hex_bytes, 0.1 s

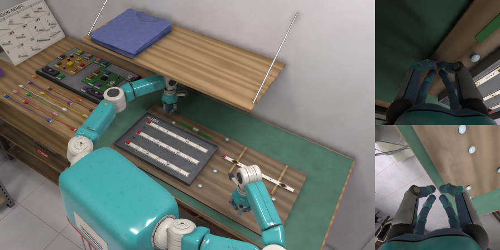R 237 1169 700, 0 100 0, 96 0 -29, 15, tips 0 -14 123, 14 0 123, 0 14 123, -14 0 123. L -60 1257 1347, 0 100 0, 76 0 -65, 11, tips 0 12 124, 12 0 124, 0 -13 123, -12 0 124. Base. Camera 2116, 2 71 70, 100 -3 0

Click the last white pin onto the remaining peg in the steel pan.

800800800800800800E0A80080080080080080080080080080080080080180280E800800800FD48007E98017DF80080380081E802821800803800800800
